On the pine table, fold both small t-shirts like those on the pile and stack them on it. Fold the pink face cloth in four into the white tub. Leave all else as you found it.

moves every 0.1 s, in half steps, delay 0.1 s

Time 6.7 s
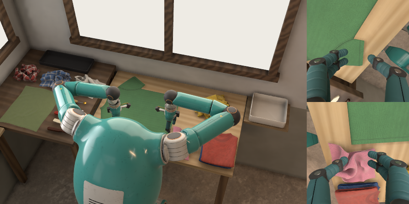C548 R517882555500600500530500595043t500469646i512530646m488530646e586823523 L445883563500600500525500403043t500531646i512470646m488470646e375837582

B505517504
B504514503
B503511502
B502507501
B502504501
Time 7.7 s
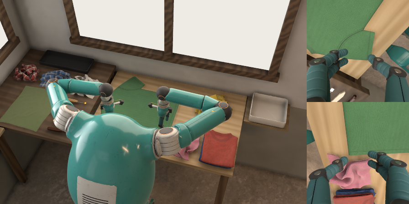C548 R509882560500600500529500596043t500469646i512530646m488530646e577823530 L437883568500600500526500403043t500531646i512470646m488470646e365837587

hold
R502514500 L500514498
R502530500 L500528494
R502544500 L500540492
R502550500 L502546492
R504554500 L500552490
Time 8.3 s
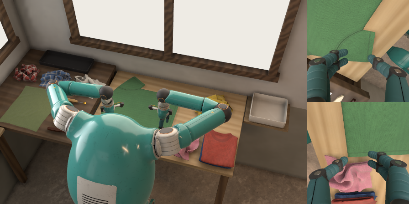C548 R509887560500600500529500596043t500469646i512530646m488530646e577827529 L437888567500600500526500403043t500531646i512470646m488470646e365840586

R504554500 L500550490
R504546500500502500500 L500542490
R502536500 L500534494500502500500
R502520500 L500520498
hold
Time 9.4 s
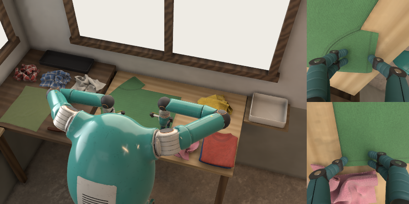C548 R511902560500600500530500595043t500469646i512530646m488530646e577835527 L437902565500600500525500403043t500531646i512470646m488470646e364848582

R500514500 L500514500
R500514500 L500514500
hold
hold
R500510502t500502501i500498501m500498501 L500510502t500498500i500503500m500502500
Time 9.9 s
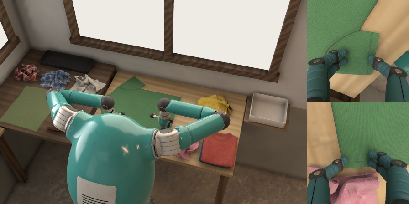C548 R511903560500600500530499595043t500469645i512530646m488530646e577836527 L437903565500600500525500403043t500531645i512470646m488470646e364849581

R500506504t500506499i500496500m500496500 L500506504t500494499i500504500m500504500
R502506506t500515496i500490498m500490498 L498506506t500486496i500510498m500510498
R502506506t500523492i500483495m500483495 L498506508t500477493i500517496m500517496
R502506504t500522492i500482495m500483495 L498506506t500479492i500517495m500517495
R502502504t500515495i500486497m500486497 L498504504t500484494i500515496m500515496
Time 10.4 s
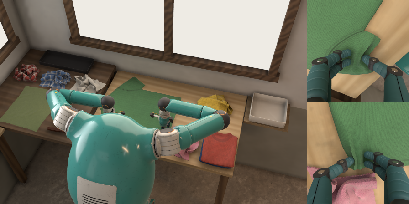C548 R511904561500600500530500595014t500486641i512518643m488518643e576836527 L437904566500600500525500403015t500514641i512481644m488481644e364849582

R502500504i500491499m500491499 L498500504t500491498i500510498m500510498
R500500506t500503501i500495500m500495500 L498500506t500497501i500505500m500505500
R500500506t500502501i500497500m500496500 L498500506t500498502i500503501m500504501
R502500506t500501501i500498500m500498500 L498500506
R502500506i500498500m500497500 L500500506i500503500
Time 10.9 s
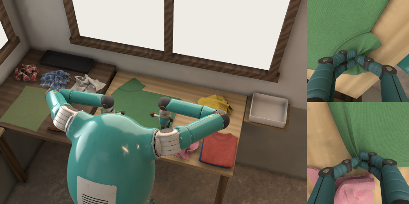C548 R511904563500600500530500595000t500493640i512510643m488510643e576836528 L437904567500600500525500403000t500506640i512490643m488490643e363848581

R502502506t500504499i500496499m500496499 L500502506t500495499i500506499m500505499
R502502504t500511495i500490497m500490497 L498502504t500489495i500511497m500510497
R502502504t500513494i500490496m500489496 L498502504t500487494i500511496m500511496
R502502506i500489496 L498502504i500512495m500512495
R502502506t500513494m500489496 L498502506t500486493
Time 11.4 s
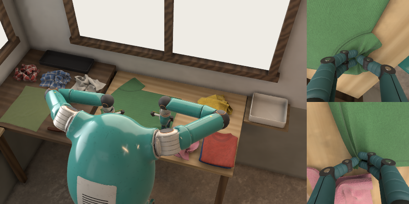C548 R512904564500600500530500595000t500494641i512508644m488508644e576836528 L436904568500600500525500403000t500506641i512492644m488492644e362848581

Ri500489496 Lm500512495
hold
Rt500514493i500488495m500488495 Li500512495
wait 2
Rt500515493 Lt500486493
Lm500513495
Ri500488495
Rt500515492i500487494m500487494 Lt500485492
Li500513494m500513494
hold
L500502502
R502500502496500502500 L500494504498504502500
R502496504492500502500 L502484508494508502500
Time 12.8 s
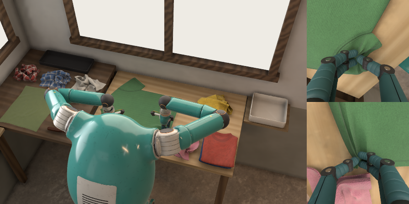C548 R512904564500600500530500595000t500494642i512508645m488508644e576836528 L436904569500600500525500403000t500505642i512492644m488492645e362847581

R502492506490500502500 L504474510492512500500
R500488506490500504500 L504466510492512500500
R500484504490500504500 L504462512494512502500
R502484504490500504500 L504462514494512502500
R502486506490500502500 L504464516492512502500
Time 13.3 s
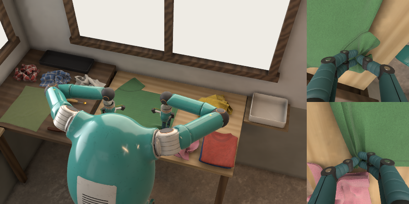C548 R512901565497600492530509595000t500494642i512508645m488508644e575834529 L437896571499600494515494401000t500505642i512492644m488492645e363842584

R502488506490500502500 L504466516492512502500
R502488508488500504500e494488512 L508472522490516500500
R504490512488500504500 L510476528488522500500
R504492514488500504500 L512480534486524500500
R506492514488498504500 L512480538486526498500
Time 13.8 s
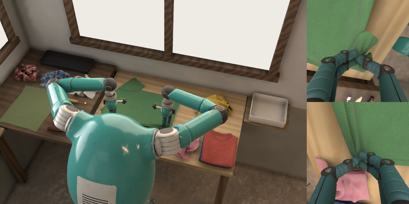C548 R513898567494598482530519594000t500494642i512508645m488508644e574832532 L439888577496599486501486401000t500505642i512492644m488492645e366837587

R506490516488498504500 L512482540486526498500
R504492516488500504500 L514482540486524498500e524482514
R504494516488500504500 L514486540486524498500e528474518
R506496516488500504500 L514490542488526500500e530468518
R504500516488500504500 L514498542488524502500e538470518
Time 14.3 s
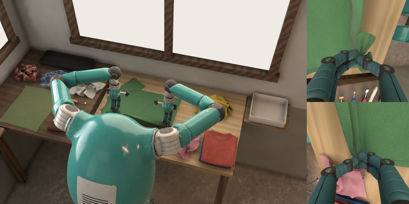C548 R514895571491595471528531591000t500494642i512508645m488507644e571832536 L442883587493596474478473406000t500505642i512492644m488492645e372833591

R506500518488500502500 L516504544488524504500e546472518
R506506516488500502500 L516512544488524506500e552478518
R506506516488500504500 L518514546488522506500e558478516
R506506516488500504500 L518514546488522506500e560480514
R504506516488500504500 L516516544488524506500e564484512
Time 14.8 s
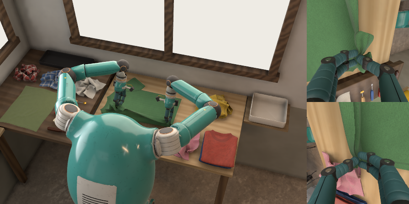C548 R515896576488591460527542587000t500494642i512508645m488507644e567833540 L446885599482592466459462417000t500505642i512492644m488492645e385826596

R504508516488500504500 L514518540490524506500e566486508
R504506514488500504500 L514516538490522506500m500513494e568488504
R504506512490500502500 L514520534490518506500e564500500
R504510510490500502500 L512528528492514506500
R502510510490500504500 L510530526494512506500
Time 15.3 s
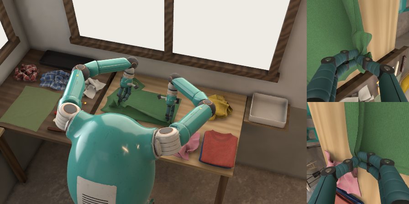C548 R516898579484585449525553581000t500494642i512508645m488507644e560835545 L450890610469586460446449433000t500505642i512492644m488492645e406824597

R502510510490500504500 L510530526494512508500
R502512508490500502500 L510532522494512508500
R504510508490500502500i500487494 L508530520494512506500
R502510506492500502500t500515492 L506526518492512506500
R502508504492500502500 L504520514492510506500
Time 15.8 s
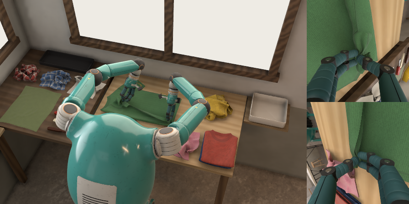C548 R517900582482579442524561576000t500494642i512507645m488507644e554837548 L452897615460582459443442441000t500505642i512492644m488492645e419829594

R502504502494500502500 L504510508496506504500
hold
hold
Rm500487494
hold
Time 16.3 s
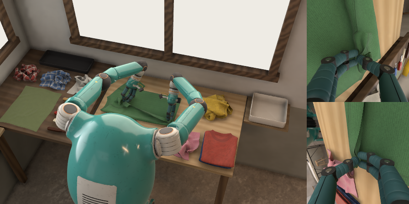C548 R517901582481577439523564573000t500494642i512507645m488507644e552838549 L452900617455579458442438447000t500505642i512492644m488492645e429832591

hold
R498498496 L500496496
R498496492e508488498 L498490490
R496496490e512484498 L496484486
R496494488e512486496 L494482484e468478516
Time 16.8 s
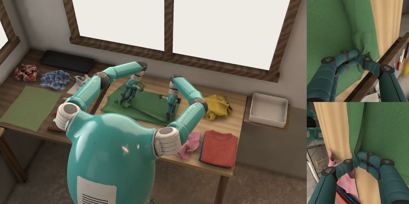C548 R517900581481577439523564573000t500494642i512507645m488507644e553837549 L452898616455579458442439446000t500505642i512492644m488492645e427831592

R496496486e512494494 L494484484e472476514
R498494488 L494484484e476480510
R496502490 L496498486e484494506
R498504494 L496508490
R498506496 L496516492
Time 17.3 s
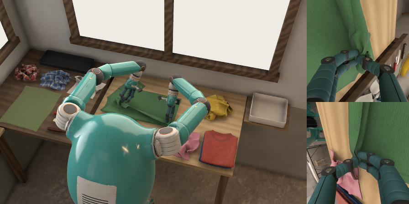C548 R516900578481577439523564573000t500494642i512507645m488507644e555835548 L451896612455579458442439446000t500505642i512492644m488492645e419826595

R500504496 L498516492
R500504496 L498516492
R500504496 L498514494
hold
hold
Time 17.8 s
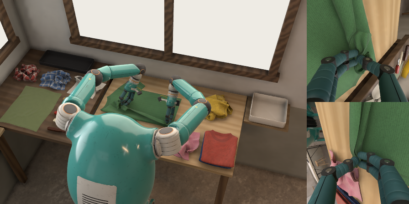C548 R516901577481577439523564573000t500494642i512507645m488507644e556836547 L450900610455579458442439446000t500505642i512492644m488492645e418829595

hold
R500496498506500498500 L498490494506492496500
R498492494510500496500 L494480488510484494500
R496488492514500496500 L492470484512480492500
R496488490514500496500 L492466480512478490500
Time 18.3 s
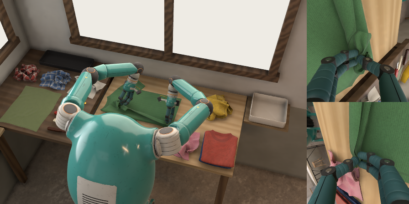C548 R515900576482580443524560576000t500494642i512507645m488507644e558835546 L450897609461582459445443439000t500505642i512492644m488492645e412827596

R498488490514500496500 L490460476512478490500
R496488490512500496500 L488462474510480490500
R496488490512500496500 L490464474510480490500
R496490490512500496500 L490470474510478492500
R498494488512500496500 L490478474512480492500e446472496
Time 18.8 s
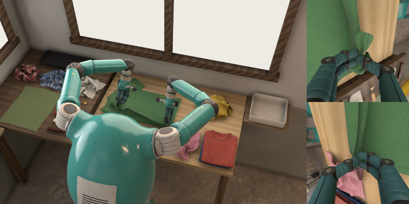C548 R514897573486588454527548584000t500494642i512508645m488507644e566831541 L447887602478590463455457422000t500505642i512492644m488492645e391818598

R496500486512500498500 L488486472514482492500
R496502486512500498500i500486494 L488488472516482492500
R496502486512500496500 L490488472516480494500
R496502486512500496500 L490492472514480494500
R496502486510500496500t500516491 L490494472514482494500
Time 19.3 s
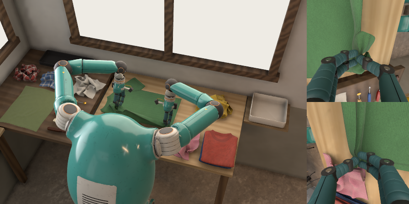C548 R513897570489592464528538588000t500494642i512507645m488507645e569830538 L445884595489596473466470411000t500505642i512492644m488492645e380813596

R496504486508500498500 L490500474510488496500
R496506488 L492504476506492498500
R498508488502500500500 L492510478506494500500
R496508490504500498500 L492512478506494500500
R496508490 L494510480506494500500
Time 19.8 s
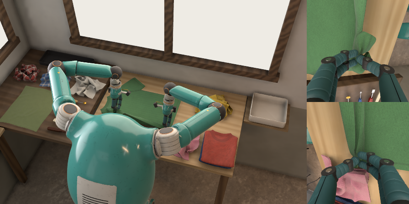C548 R512899567490595469528532590000t500495642i512507645m488507645e572830535 L443885588494598480475480405000t500505642i512493645m488492645e373812594

R498506492502500500500e502494498 L496508486506494500500
R500504496 L498504492
L498502498
hold
hold
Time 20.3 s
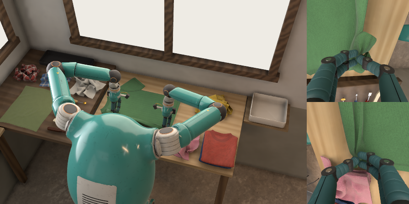C548 R512899566490595470528531591000t500495642i512507645m488507645e572829535 L442886586495598483477482404000t500505642i512493645m488492645e372812593

hold
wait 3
R500504496512500496500
R498510492522500492500
R498512490526500490500
R498514492528500492500
